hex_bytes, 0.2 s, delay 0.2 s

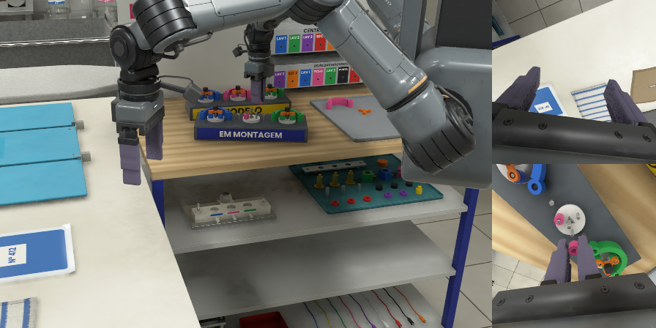R 50 646 1879, 0 100 0, 52 0 85, 15. L -166 464 995, 0 100 0, -23 0 -97, 94. Base. Camera 770, 1 42 91, 100 -2 0

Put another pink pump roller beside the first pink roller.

8067FA8008068167FADF9800800800800800800000800800800
